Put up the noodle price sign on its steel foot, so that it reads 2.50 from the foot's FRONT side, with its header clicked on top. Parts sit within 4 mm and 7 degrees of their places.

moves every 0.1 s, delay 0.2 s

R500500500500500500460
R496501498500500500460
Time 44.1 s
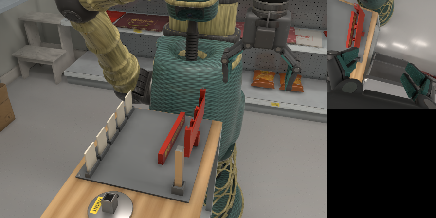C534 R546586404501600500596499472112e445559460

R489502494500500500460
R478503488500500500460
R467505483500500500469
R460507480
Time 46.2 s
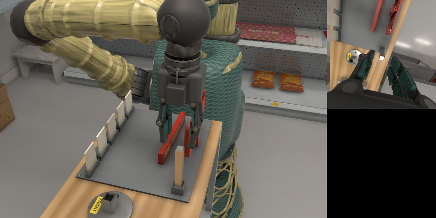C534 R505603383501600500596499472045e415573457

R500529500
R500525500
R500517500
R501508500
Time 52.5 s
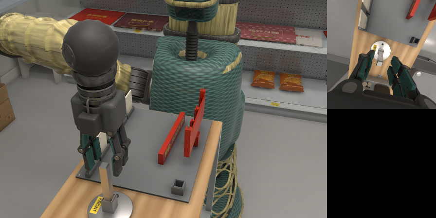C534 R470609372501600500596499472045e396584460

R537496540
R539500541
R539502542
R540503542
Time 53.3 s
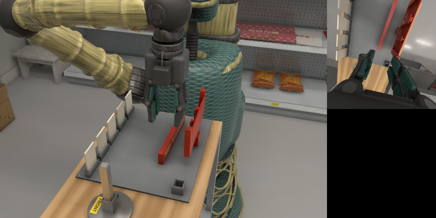C534 R501605405500600499596500472045e402572468

R531525533
R523532525
R513535514
R505532505
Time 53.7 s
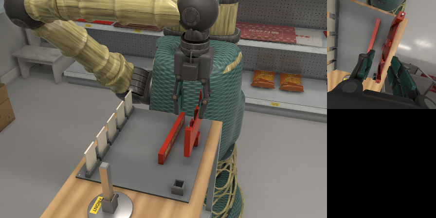C534 R515613420500600499596500472045e407567471

R501524501
R500514501
R500506500
hold
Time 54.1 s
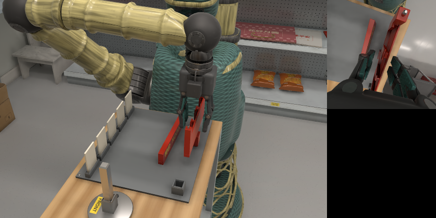C534 R517625423500600500596500472045e407569469

hold
hold
R501500500500500500460
R501500500500500500460
R500500500500500500460
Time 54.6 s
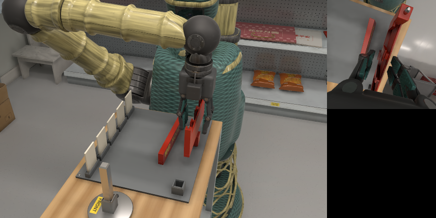C534 R517626423500600500596500472045e406570468

R500500501500500500478
hold
hold
R500497500
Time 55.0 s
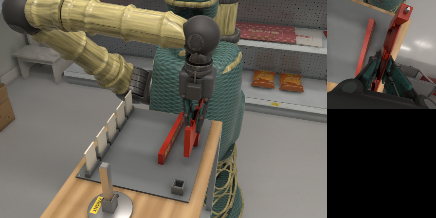C534 R517626423500600500596500472013e406570468

R500489500
R500480500
R499470499
R495465494e503492508
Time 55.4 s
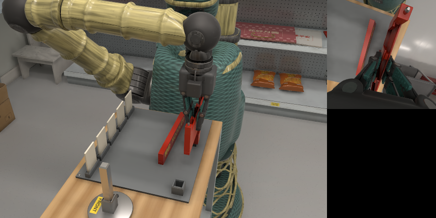C534 R517623423501600500596499472013e406569468

R487465485e500496506
R478470476e496502502
R471478468e492507498
R468483465e491508496
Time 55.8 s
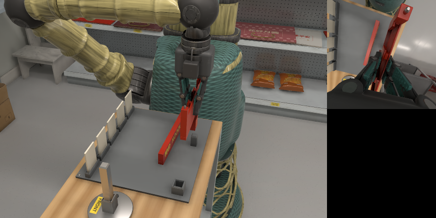C534 R513609418501600500596499472013e407567471

R467487463e491509495
R467489463e493509494
R467489462
R467488463
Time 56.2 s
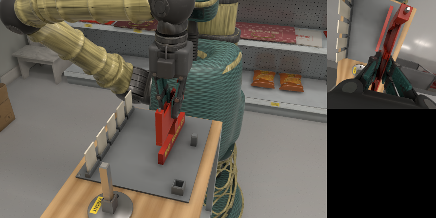C534 R499602403501600501596499472013e403571470

R466489463
R466489463
R467488463
R469489464e508496498
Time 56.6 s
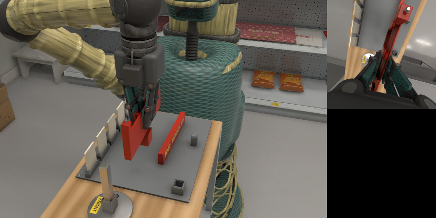C534 R484597387501600501596499472013e401575466

R472491468e510491502
R478491475e508495498
R483494481e504501496
R490497488
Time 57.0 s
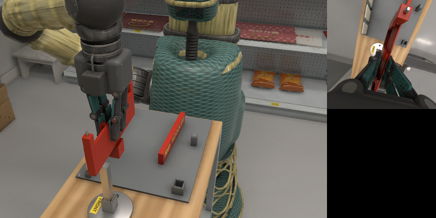C534 R472592373501600501596499472013e404574464

R497498495
hold
hold
hold
